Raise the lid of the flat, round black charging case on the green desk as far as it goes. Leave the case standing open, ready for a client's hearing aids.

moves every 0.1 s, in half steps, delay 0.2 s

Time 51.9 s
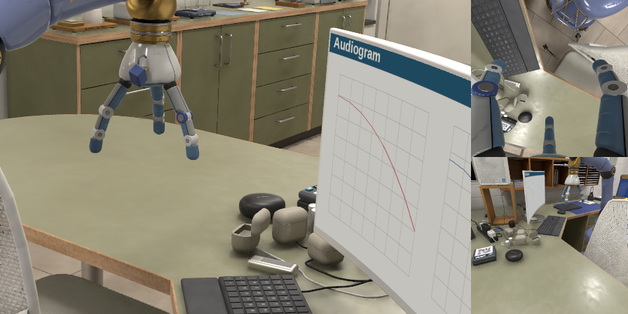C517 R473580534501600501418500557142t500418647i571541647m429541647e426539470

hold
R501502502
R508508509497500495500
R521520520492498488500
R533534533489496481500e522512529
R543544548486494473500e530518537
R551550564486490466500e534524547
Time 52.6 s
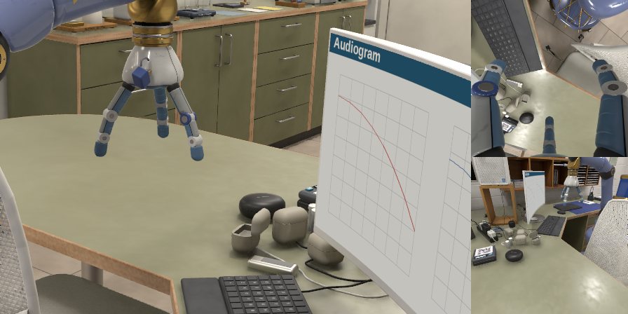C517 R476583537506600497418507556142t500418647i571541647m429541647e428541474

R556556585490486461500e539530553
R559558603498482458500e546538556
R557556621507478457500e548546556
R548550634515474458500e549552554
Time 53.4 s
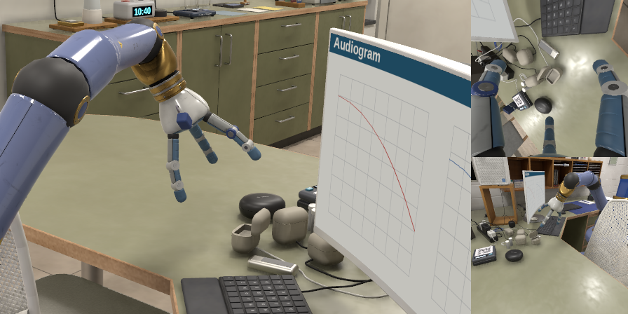C517 R499605582557582508422550538142t500418647i571541647m429541647e449561499

R512498616545480484500e545556520
R512490596543484488500e541552513
R513486576539486490500e537546508
R514486556533490492500e531538503
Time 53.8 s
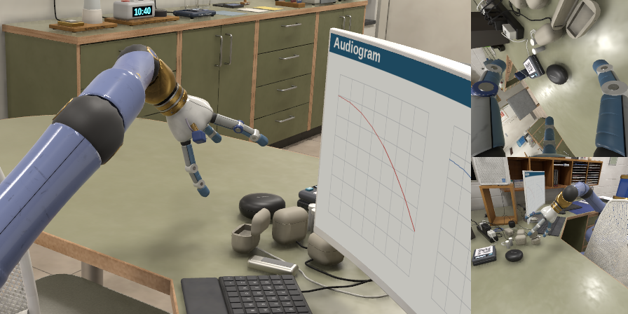C517 R502606610564567538424549542142t500418647i571541647m429541647e458574505

R513486537525494495500e522528500
R509490523518496498500e514516500
R503494512e509508499
hold
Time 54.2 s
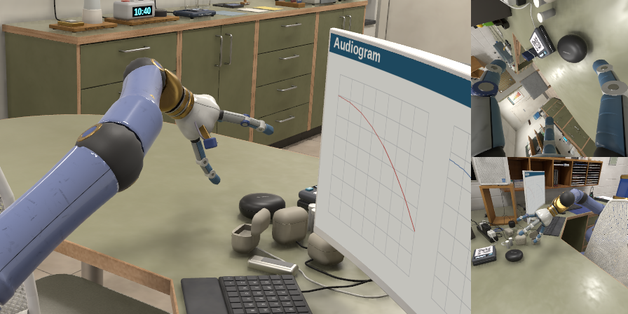C517 R506603621564555554423543547142t500418647i571541647m429541647e462581506

hold
R500500500503500498500
R495504513508500490500
R492510530515500483500
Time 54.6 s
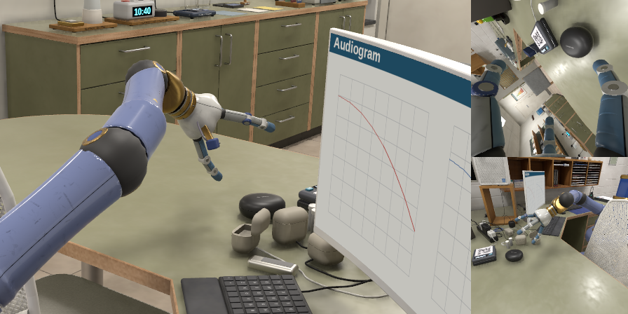C517 R506603622564553556423542548142t500418647i571541647m429541647e463581506

R493520551518498480500
R501528562520498479500
R509538562520498479500
R516544555520498479500
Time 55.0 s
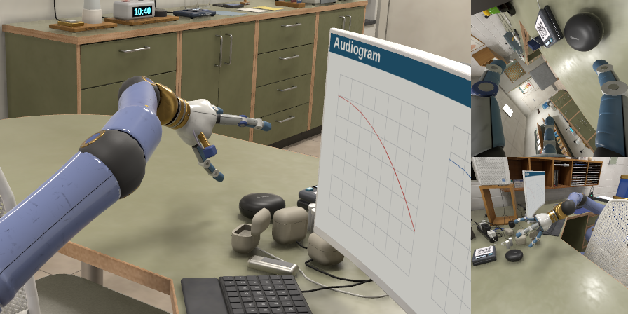C517 R505606630569539561428546552142t500418647i571541647m429541647e460586512

R525550543520498479500e491564533
R529552531518498480500e498566528
R531546517513500487500
R527534508
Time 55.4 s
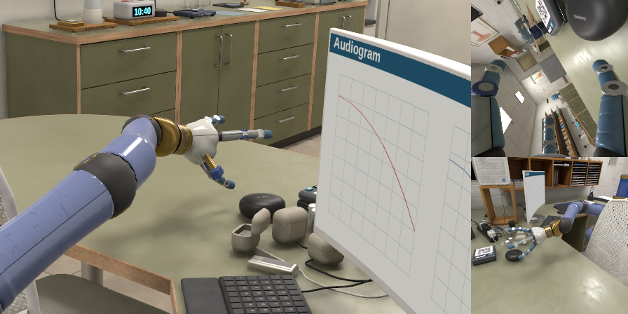C517 R509615641573519566435549558142t500418647i571541647m429541647e458599519

R521520495e503506501
R513510484e512486489
R509502474500508500500e509484492
R507500468500518500500
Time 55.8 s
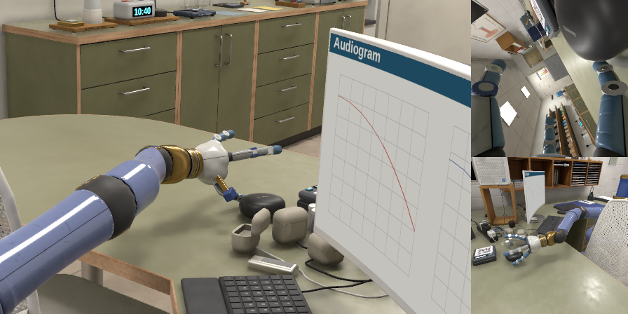C517 R514621642573514567437549560142t500418647i571541647m429541647e458602520

R506498467500522500500
R507500468500522500500
R506496481500514500500
R504490492
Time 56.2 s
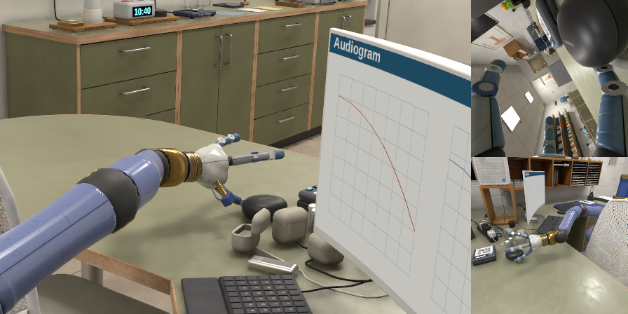C517 R516622635581514557444549567142t500418647i571541647m429541647e458600519

R502486496
R501482497
R501476497
R502472496
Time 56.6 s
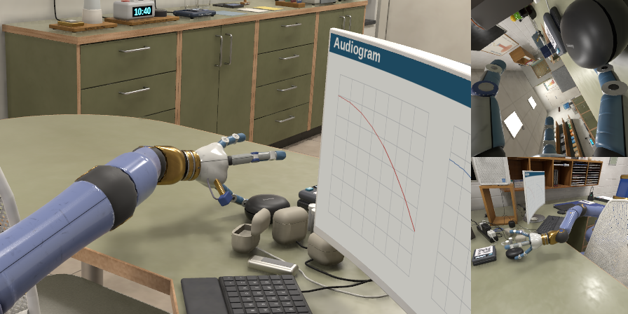C517 R517620633583513554447549569142t500418647i571541647m429541647e458598519

R504468495
R506464491
R510462486
R516462481
